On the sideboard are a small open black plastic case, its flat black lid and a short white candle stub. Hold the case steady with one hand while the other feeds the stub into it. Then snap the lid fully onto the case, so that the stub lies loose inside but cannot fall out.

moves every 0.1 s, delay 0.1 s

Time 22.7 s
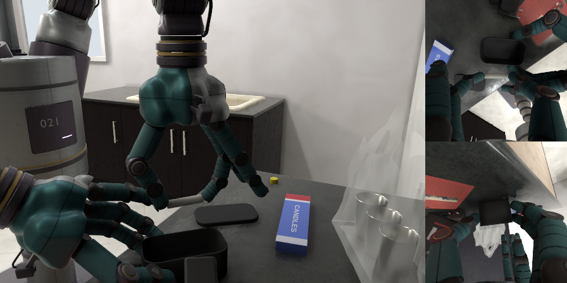C516 R474589379577557529472489595080t500444732i537549734m500553735r463625732e311484362 L486568395500600500406500465064t500549731i537361726m500456734r463361726e455415482

hold
hold
L500498502500501500500
hold
hold
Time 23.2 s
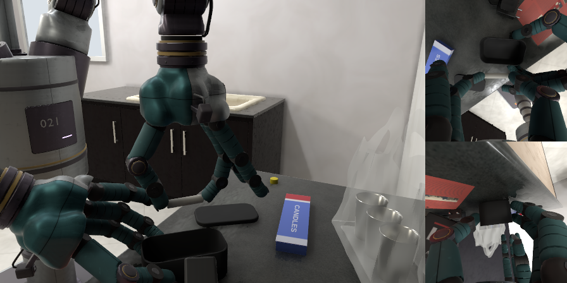C516 R474589379577557529472489595080t500444732i537549734m500552735r463625732e311484362 L486568395500600500406500465064t500549731i537361726m500456734r463361726e455415482

hold
L500501496
L499503490500502500500
L498506483500503500500
L498509479500504499500
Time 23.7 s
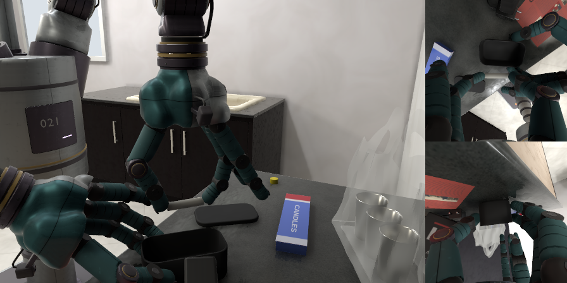C516 R474589379577557529472489595080t500444732i537549734m500552735r463625732e311484362 L486568393500600500406500466064t500549731i537361726m500456734r463361726e455418481

L498512478499504499500
L498515480499504499500
L499519487
L499522495
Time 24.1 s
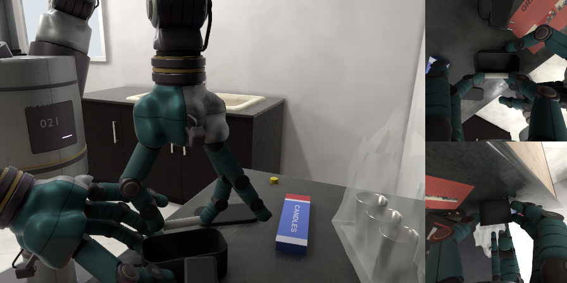C516 R474589379577557529472488595080t500444732i537549734m500552735r463625732e311484362 L485574384500600501404500472064t500549731i537361726m500456734r463361726e453428474

L500522500
L500517502
L500512502
Rt500509499m500490498r500499501 L500507501t500493499i500498499m500509499r500498499
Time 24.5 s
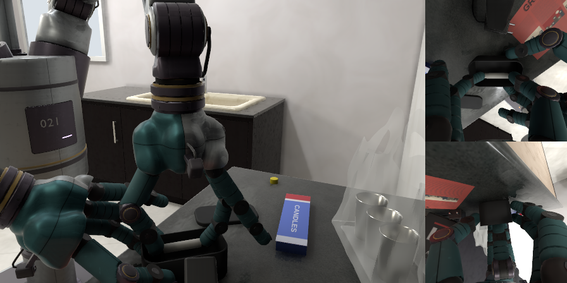C516 R474589379577557529472488595080t500444732i537549734m500552735r463625732e311484362 L485584382500600501404500472064t500549731i537361726m500456734r463361726e453436471

L499503502t500498500i500499500m500503500r500499500
Lt500501500m500499500
Lt500502500
Lt500502500m500499500
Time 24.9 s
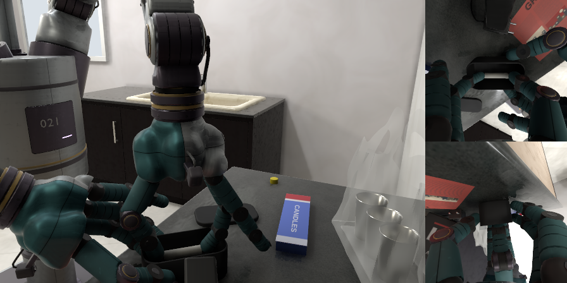C516 R474589379577557529472488595080t500443732i537549734m500552735r463625732e311484362 L485586382501600500404501472066t500550732i537363728m500455734r463363728e453436470

Lt500502500i500496497m500498500r500496497
Li500495497r500495497
Lt500502500
hold
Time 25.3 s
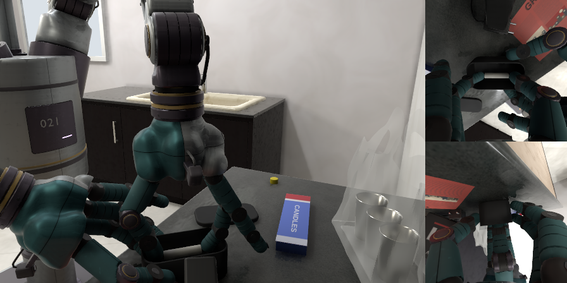C516 R474589379577557529472489595080t500443732i537549734m500552735r463624732e311484362 L485586382501600500404501472069t500551732i537365729m500454734r463365729e453436470

Lt500503500m500498500
hold
Lm500497500
hold
Lt500503500
Lm500496500
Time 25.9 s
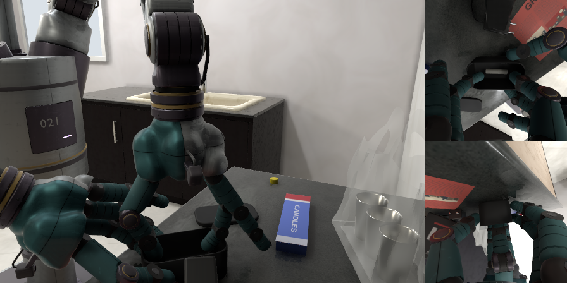C516 R474589379577557529472489595080t500443732i537549734m500552735r463624732e311484362 L485586382501600500404501472069t500552731i537361726m500454734r463361727e453436470

L500497501
L500488501t500504500
L500476502
L502462508t500501500i500495497r500495497e504480511
L507455516t500503500i500489493m500495500r500485489
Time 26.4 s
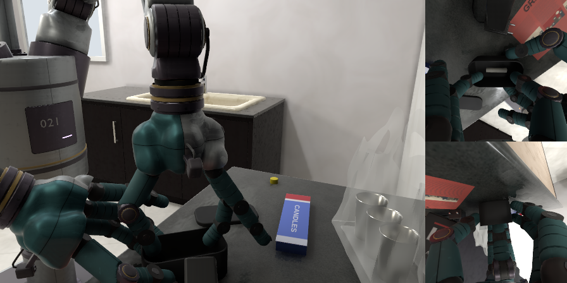C516 R474589379577557529472489595080t500443732i537549734m500552735r463624732e311484362 L485582382501600500404501472075t500554731i537361726m500451734r463361727e453433471

L514463531t500508501m500490501r500487491
L519477543501501502500t500513501i500485488m500485501r500488491
L523491550501502502500t500516500m500483500r500488490
L524498551501503501500t500514500i500488490m500486500r500490491
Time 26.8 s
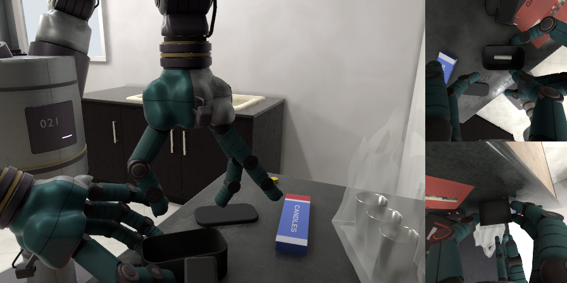C516 R474589379577557529472489595080t500443732i537549734m500552735r463624732e311484362 L490567393501600499404501473092t500561732i537351719m500441735r463347716e456418482

L522504551501504501500i500488490r500493493
L521507550501504501500i500488490r500496496
L521511549502504501500i500494494e521503525
L519514546502504501500i500497497
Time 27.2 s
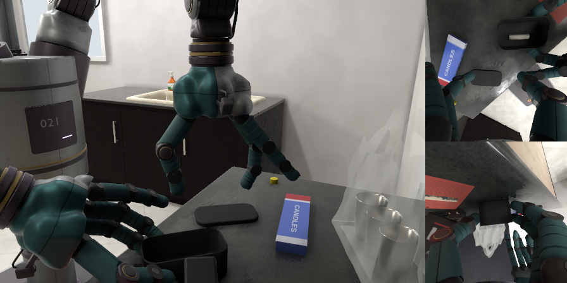C516 R474589379577557529472489595080t500443732i537549734m500552735r463624732e310484362 L500569414501600498402501479118t500574732i537339710m500428735r463337707e463411495

L515519537i500496496
R499499501 L511522528501501501500i500496496
L506519518i500494494
L504513511
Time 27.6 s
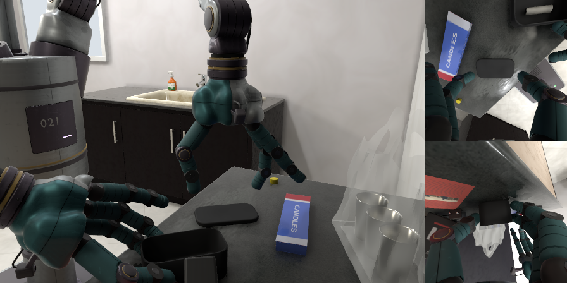C516 R474589379577557529472489595080t500443732i537549734m500552735r463624732e310484362 L507577430500600500401500484119t500575732i537340711m500427735r463336707e471413503

L502505506i500494494
Li500494494
hold
hold
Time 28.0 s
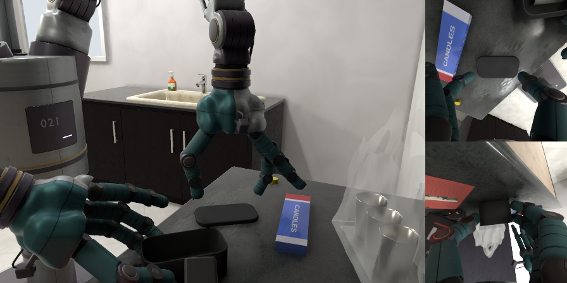C516 R474589379577557529472489595080t500443732i537549734m500552735r463624732e310484362 L508581432500600500401500483119t500575732i537341711m500427735r463336707e472415504

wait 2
L500499501
hold
R500499501 L499499501
hold
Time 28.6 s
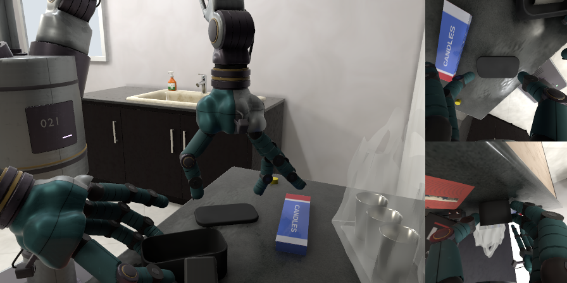C516 R474589379577557529472489595080t500443732i537549734m500552735r463624732e310484362 L508581432500600500401500483119t500575732i537341712m500427735r463336707e472415504

hold
hold
Lt500503501i500496497m500498501r500502502
Lt500514503i500503503m500487502r500512510
Lt500525503i500518513m500479502r500529520
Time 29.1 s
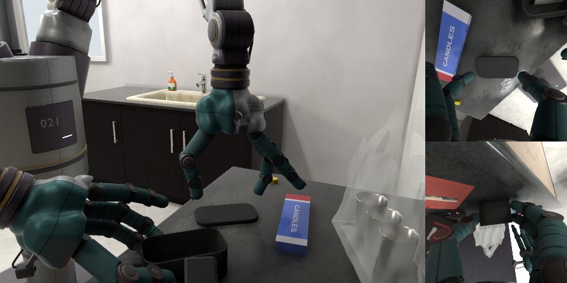C516 R474589379577557529472489595080t500443732i537549734m500552735r463624732e310484362 L508581432500600500401500483123t500577733i537340711m500425735r463338708e472415503

Lt500536500i500531520m500466500r500539523
Li500535518m500476499r500533517
Lt500516498i500524511m500483498
Lt500509498i500513504m500490498
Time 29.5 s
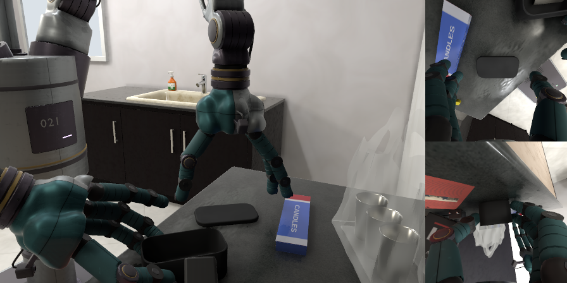C516 R474589379577557529472489595080t500443732i537549734m500552735r463624732e310484362 L508581432500600500401500483193t500613734i537376732m500391736r463379733e472415504

Lt500508498
Lt500504498m500497499
L500499501t500494499i500505500m500505499r500506500
L500502501t500487500i500511500m500512500r500512500
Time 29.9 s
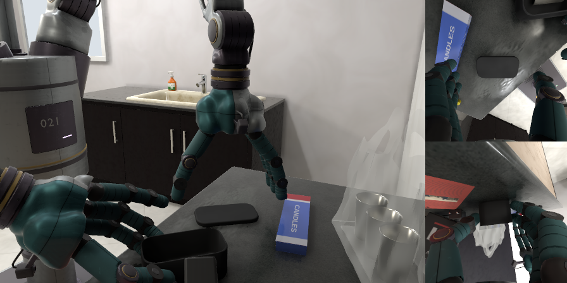C516 R474589379577557529472489595080t500443732i537549734m500552735r463624732e310484362 L508581432500600500401500483202t500619732i537384734m500384735r463383734e472415503

L499504502t500489500i500512500m500511500r500512500
L499504502t500491500i500512500m500511500r500511500
L499504502t500493500i500505500m500504500r500505500
L499504502t500494500i500505500m500504500r500504500
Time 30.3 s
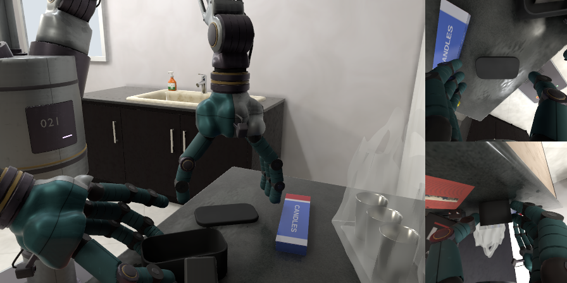C516 R474589379577557529472489595080t500443732i537549734m500552735r463624732e310484362 L508583432500600500401500483177t500605732i537400735m500400735r463399735e472416503

L500504502t500504500i500501500m500501500r500501500
L500503502t500499501i500505500m500505500r500505500
L500503501t500499499i500501500m500502500r500502500
L500504501t500495499
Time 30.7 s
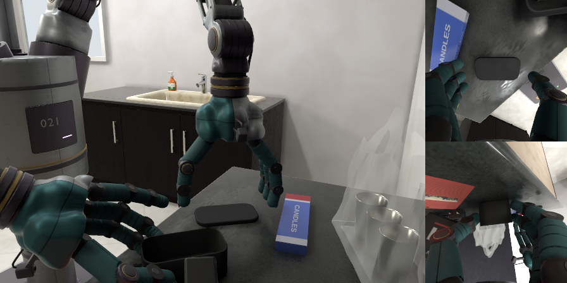C516 R474589379577557529472489595080t500443732i537549734m500552735r463624732e310484362 L508586433500600500401500483173t500604733i537404735m500403735r463403735e472418502

L500504501t500494500i500503500m500502500r500502500
L499504501t500499500i500499500m500500499r500500499
L499504501t500497500i500502500m500502500r500502500
L500504501t500500499i500499500m500499500r500499500
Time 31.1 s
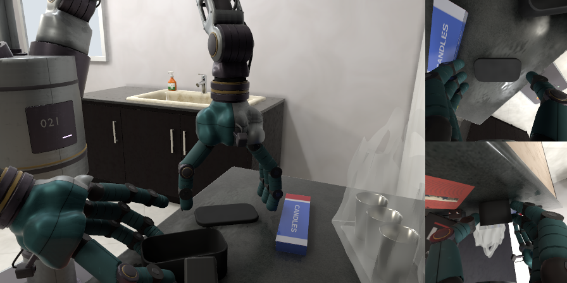C516 R474589379577557529472489595080t500443732i537549734m500552735r463624732e310484362 L508588432500600500401500483167t500599732i537404735m500404734r463404734e473419501

L500504501i500499500
L500504501
L499504502t500501500
L499503502
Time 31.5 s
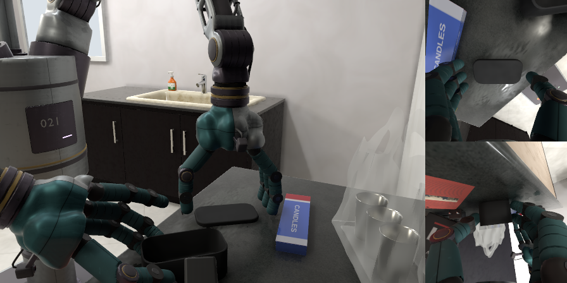C516 R474589379577557529472489595080t500443732i537549734m500552735r463624732e310484362 L508591432500600500401500483167t500599732i537403735m500403735r463403735e473421501

L499503501
L500504501
L500505501
L500504502
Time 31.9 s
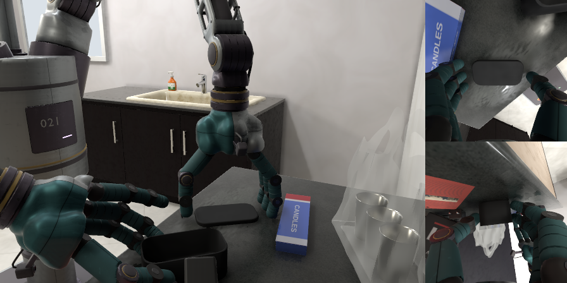C516 R474589379577557529472489595080t500443732i537549734m500552735r463624732e310484362 L508593432500600500401500483168t500600732i537403735m500403735r463403735e473422500

L500503501
L500503501
R500498501500500500500 L499498501
hold
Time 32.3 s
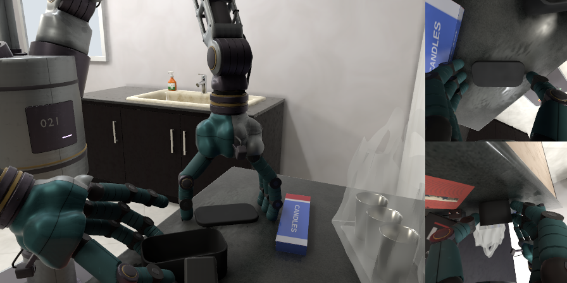C516 R474589379577557529472489595080t500443732i537549734m500552735r463624732e310484362 L508595432501600500401501483168t500600732i537403735m500403735r463403735e473424499

hold
L500499502
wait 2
Lt500497500i500502500m500502500r500502500
Lt500491500i500508500m500508500r500508500
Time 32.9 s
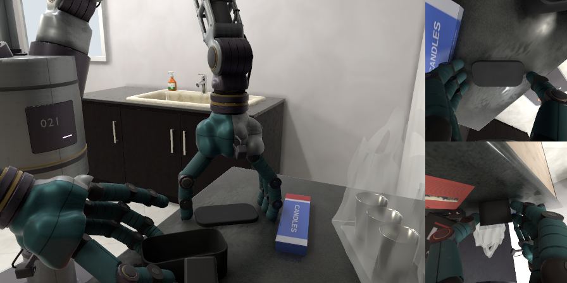C516 R474589379577557529472488595080t500443732i537549734m500552735r463624732e310484362 L508594433500600500401500483168t500600732i537403735m500403735r463403735e473423499

Lt500488500i500512500m500512500r500512500
Lt500490500i500512500m500512500r500512500
Lt500493500i500512500m500512500r500512500
Lt500502500i500506500m500501500r500505500
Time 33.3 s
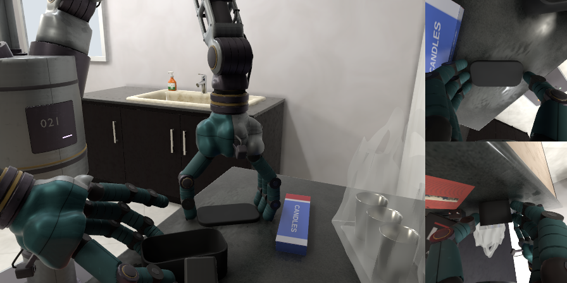C516 R474589379577557529472488595080t500443732i537549734m500552735r463624732e310484362 L508594433500600500401500483147t500589732i537414734m500414734r463415734e473423499

Lt500507500i500506500m500499500r500505500
Lt500500501i500501500m500503500r500501500
Lt500489501i500506500m500509500r500507500
Lt500481501i500510500m500512500r500510500
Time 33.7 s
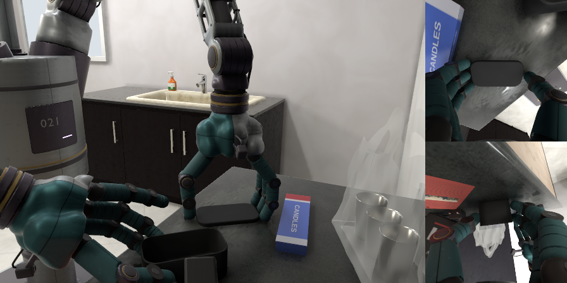C516 R474589379577557529472488595080t500443732i537549734m500552735r463624732e310484362 L508594433500600500401500483150t500593732i537420734m500415734r463421734e473423499

Lt500481501i500511501m500513501r500511501
Lt500480501i500511501m500514501r500511501
Lr500511500
L499499501
Li500509500
L499498501
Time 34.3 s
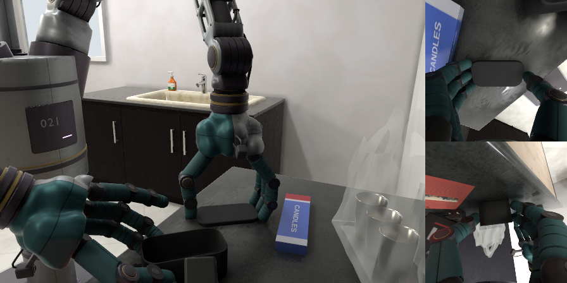C516 R474589379577557529472488595080t500443732i537549734m500552735r463624732e310484362 L508594432500600500401500483143t500590732i537424735m500419734r463425735e473423499

L499489501500501500500
L500477501
L500461501
L500450501
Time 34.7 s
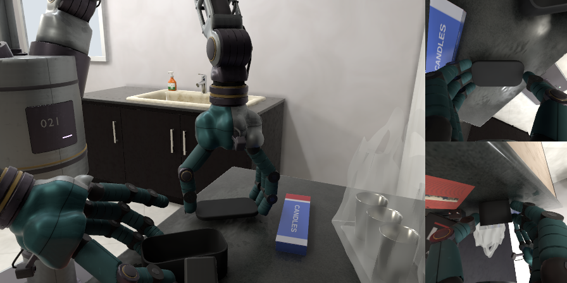C516 R474589379577557529472488595080t500443732i537549734m500552735r463624732e310484362 L508588432501600500401501484143t500590732i537424735m500419735r463425735e472420500

L497448493500499501500
L492453483501498501500
L486467469501497501500e489497486
L482480458501496501500e489509475
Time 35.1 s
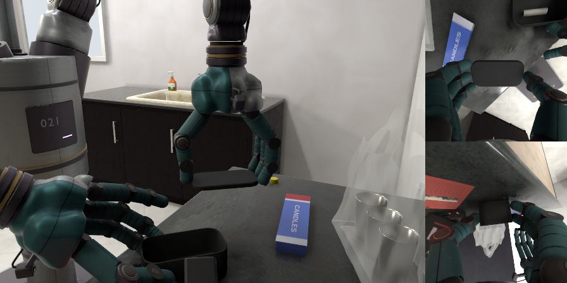C516 R474589379577557529472488595080t500443732i537549734m500552735r463624732e310484362 L505568427501600499402500482143t500590732i537424735m500419735r463425735e468407504

R500498501 L480487453501496500500e487515468
L479488452501496500500
L478493452500496500500
L479499453
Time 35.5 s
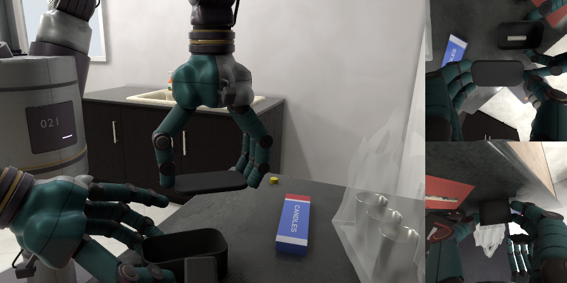C516 R474589379577557529472488595080t500443732i537549734m500552735r463624732e311484362 L497563407500600501403500475143t500590732i537424735m500419735r463425735e461410493

L479506453499499499500
R500498502 L480511455
L483518465
L489522476
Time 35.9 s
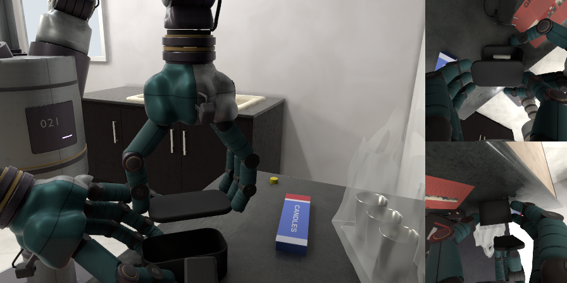C516 R474589379577557529473488595080t500443732i537549734m500552735r463624732e311483362 L488566387499600502404500473143t500590732i537424735m500419735r463425735e454421478

L494521488
L498516497
L500508502
hold
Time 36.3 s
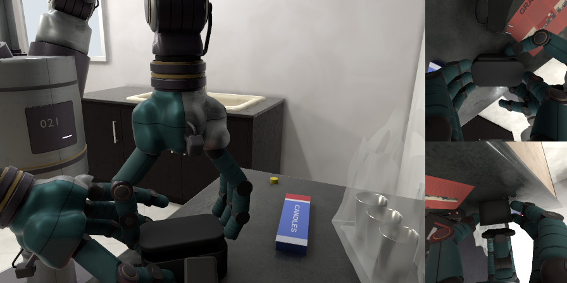C516 R474589379577557529473488595080t500443732i537549734m500552735r463624732e311483362 L485575382500600502404500474143t500590732i537424735m500419735r463425735e451430472

Ri500493498m500491498 L500497501498500500500
hold
R500498501 L500499502
L502502501
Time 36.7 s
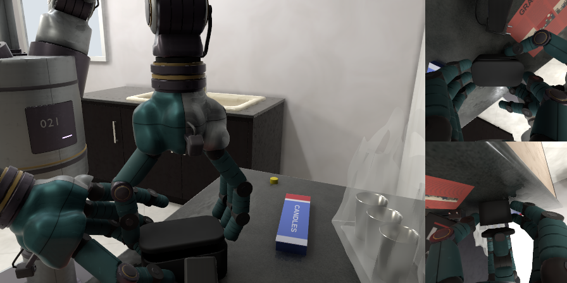C516 R474589379577557529472488595080t500443732i537548734m500552734r463624732e311484362 L485575382500600500404500474143t500590732i537424735m500419735r463425735e452429472

R499498501 L504506501500499500500
L503507501
L501505501
L499503501
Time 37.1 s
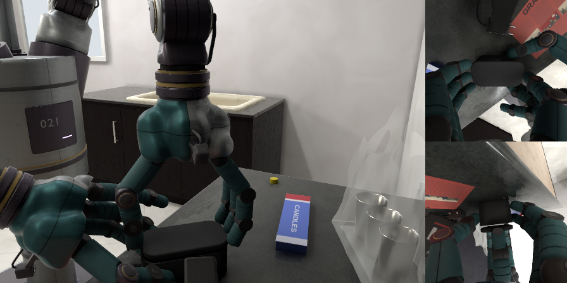C516 R474589379577557529472489595080t500443732i537548734m500552734r463624732e310484362 L487578382500600500404500473143t500590732i537424735m500419735r463425735e453432472

L499502501
L499503502
L499505502
L499506502t500480500i500508500m500512500r500508500
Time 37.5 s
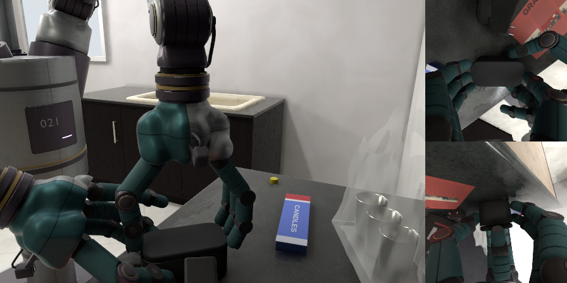C516 R474589379577557529472489595080t500443732i537548734m500552734r463624732e310484362 L487579381500600500404500473143t500590732i537424735m500419734r463425735e453433471

L499508502
L499509502
L500510502t500481501m500511500
L500510501t500482501i500507500m500510500
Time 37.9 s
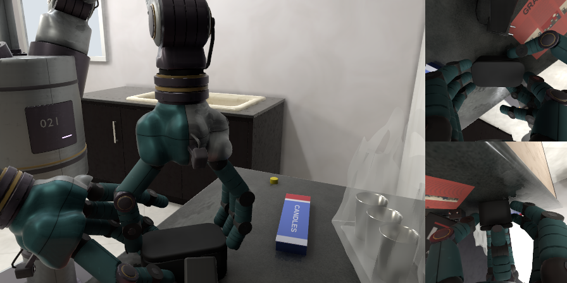C516 R474589379577557529472489595080t500443732i537548734m500552734r463624732e311484362 L487580382500600500404500473143t500591731i537424734m500419734r463425734e453433471

Lt500483502m500509501r500507501
L500506501t500484502i500505500m500508501r500506500
L500503502t500485501e503508499
L500500502t500485502r500505500
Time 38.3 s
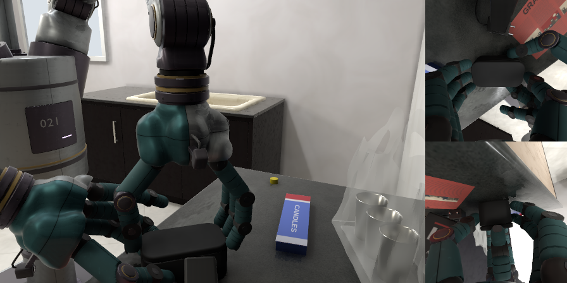C516 R474589379577557529473489595080t500443732i537548734m500552734r463624732e311484362 L487580382500600500404500473144t500591731i537425734m500419734r463425734e453434471

L500497502
L500497501
Lr500506500
Lt500484501i500506500
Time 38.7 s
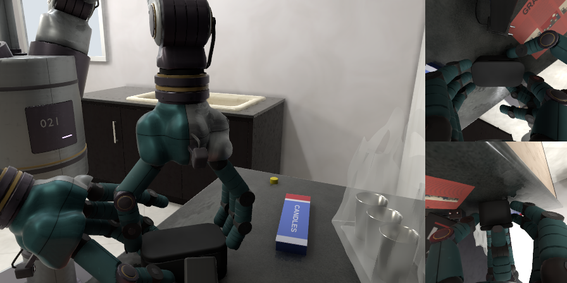C516 R474589379577557529473489595080t500443732i537548734m500552734r463624732e310484362 L486579381500600500404500473144t500591731i537424734m500419734r463425734e453433472

Lm500509500r500507500
Rt500508499i500495499m500493499 Lt500487501i500505500m500508500r500506500
Rt500503500i500498500m500497500 Lt500495500i500502500m500503500r500502500
Rt500499500i500501500m500501500 L500499502t500501500i500499500m500499500r500499500
Rt500499500i500501500m500501500 Lt500501500m500499500
Rt500498500i500502500m500502500 Lt500501500i500498500m500498500r500498500
Rt500498500i500502500m500502500 Lt500502500i500497500m500497500r500497500
Rt500495500i500506500m500505500r500505498 L500498501t500501500i500498500m500498500r500498500
Rt500489499i500514500m500511500r500522488 L500491501t500505500i500490500m500494500r500490500
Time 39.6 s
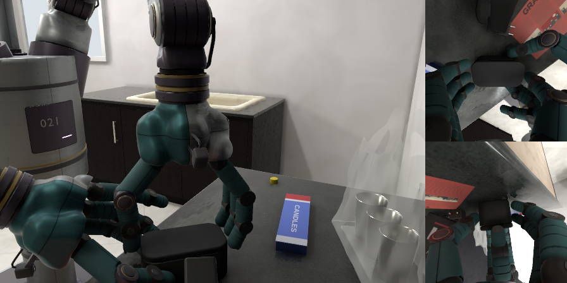C516 R474589379577557529472489595086t500440732i537551734m500554734r463625732e310484362 L487580382500600500404500473150t500594731i537422734m500416734r463422734e453433472

Rt500499499i500505500m500502500r500525486 L500482502t500510500i500485500m500489500r500485500
R494495500t500496500i500507500m500505500r500521486 L499470503t500512500i500482500m500485500r500481500
R486491498t500493500i500509500m500508500r500517487e486504502 L498462504t500510501i500483500m500485500r500482500
R477483494499500501500t500487500i500515500m500514500r500514489e478496502 L498457505t500509501i500485500m500487500r500485500
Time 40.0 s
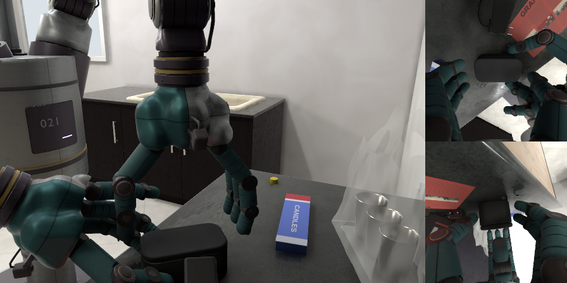C516 R472588379577557529473488595099t500434732i537561734m500561734r463651717e310483362 L487571382500600500404500473174t500605731i537404735m500403734r463404735e453428473

R473476493t500486500i500515500m500514500r500510492e478483501 L497457508t500504501
R476469494499500503500t500491500e483471500 L497458511t500502500
R481466496499499504500m500505500r500501499e491461499 L497460513
R486463497499499505500r500503497 L497466512
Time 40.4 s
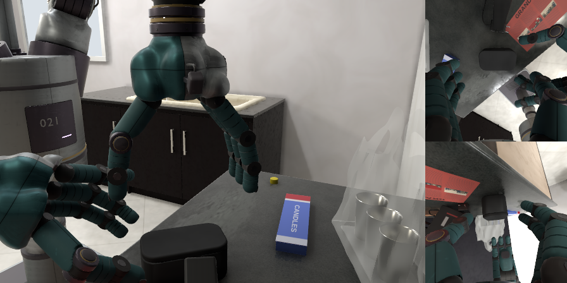C516 R462578376575560527474489596128t500420732i537577734m500576735r463662709e300474362 L486554385501600499404501473189t500610732i537392734m500392734r463392735e451415479

R488461497499499506500 L498472510
R491464498499499506500 L498478507
R492470499499499504500 L498484506
R494479500500499503500 L498492504
